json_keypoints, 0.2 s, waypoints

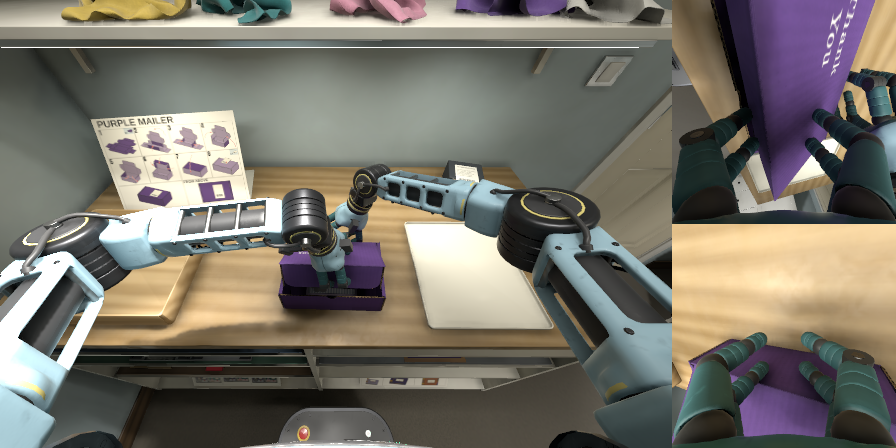R 559 -7 62, 1 34 -94, -2 -94 -34, 34, tips 18 -25 131, 19 26 131, -19 25 131, -19 -25 131. L 422 -7 138, 22 -24 -95, 97 -3 23, 61, tips 18 37 131, 19 -40 131, -19 -36 131, -19 33 130. Base. Head 0 49. Camera 132 0 610, 66 0 -75, 0 -100 0
{"right": {"points": [558.3, -48.0, 175.0, 559.8, 18.4, 71.4, 558.5, -32.7, 52.9], "thumb": [18.5, -25.1, 130.9], "index": [18.6, 25.5, 131.0], "middle": [-18.6, 25.2, 130.8], "ring": [-18.6, -25.4, 131.1]}, "left": {"points": [395.4, 22.0, 252.0, 461.0, -7.8, 147.9, 382.4, -5.7, 129.1], "thumb": [18.3, 36.9, 130.6], "index": [18.6, -40.2, 130.9], "middle": [-18.6, -36.1, 130.9], "ring": [-18.6, 32.6, 130.5]}, "base": [0.0, 0.0, 0.000], "head": [0.000, 0.849]}

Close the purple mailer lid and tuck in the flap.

{"right": {"points": [559.0, -48.3, 175.6, 560.6, 18.0, 72.0, 559.2, -32.6, 53.6], "thumb": [18.5, -25.6, 130.0], "index": [18.6, 24.2, 130.2], "middle": [-18.6, 26.0, 130.8], "ring": [-18.6, -25.6, 130.9]}, "left": {"points": [390.6, 22.1, 242.0, 455.7, -7.7, 137.7, 377.7, -5.8, 119.3], "thumb": [18.3, 36.9, 131.6], "index": [18.6, -39.9, 131.0], "middle": [-18.6, -34.9, 131.6], "ring": [-18.6, 35.6, 130.5]}, "base": [-0.1, -0.2, -0.001], "head": [-0.002, 0.847]}
